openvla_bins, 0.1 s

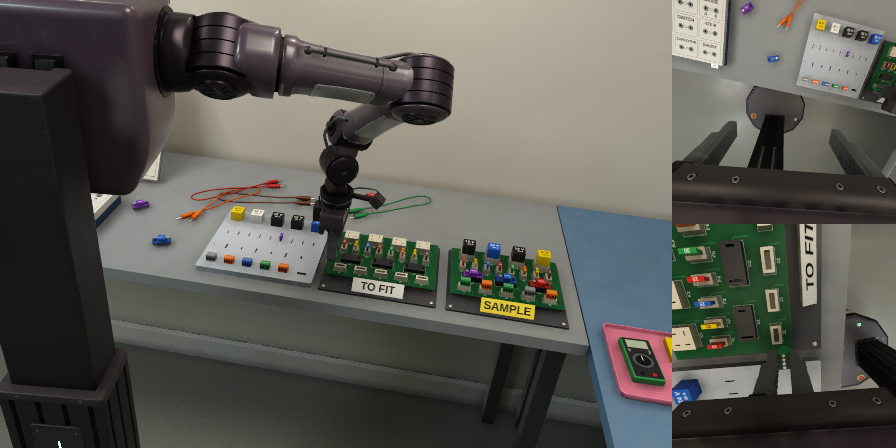R -7 59 1377, -6 85 52, -18 50 -84, 13. L -332 -265 1176, -6 85 52, 100 8 -1, 110. Base. Camera 824, 6 -85 -52

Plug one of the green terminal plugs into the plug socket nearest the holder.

132 129 131 128 128 128 0 128 128 128 128 128 128 255 128 128 128
